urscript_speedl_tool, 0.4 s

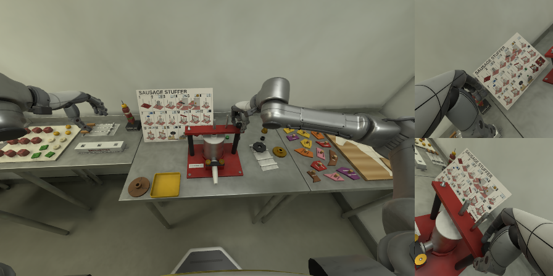R 134 416 472, 0 100 0, -49 0 87, 20, tips 14 21 134, 17 69 133, 7 47 80, -11 44 71. L -405 323 401, 4 98 17, -21 17 -96, 60, tips 12 -13 134, 25 -89 135, 7 -89 136, -11 -90 132. Base. Head -3 46. Camera 637, 0 72 69, 100 0 0

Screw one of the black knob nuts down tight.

speedl(in_tool([0.000, 0.000, 0.000, 0.00, 0.00, 0.00]), a=5) # right
rq_move(195) # right
set_thumb([0.000, 0.000, 0.000]) # right
set_index([0.000, 0.025, 0.005]) # right
set_middle([0.000, 0.000, 0.000]) # right
set_ring([0.000, 0.000, 0.000]) # right
speedl(in_tool([0.000, 0.000, 0.000, 0.00, 0.00, 0.00]), a=5) # left
rq_move(107) # left
set_thumb([0.000, 0.000, 0.000]) # left
set_index([0.000, 0.000, 0.000]) # left
set_middle([0.000, 0.000, 0.000]) # left
set_ring([0.000, 0.000, 0.000]) # left
set_base([0.000, 0.001, 0.002])
set_head([0.00, 0.00])
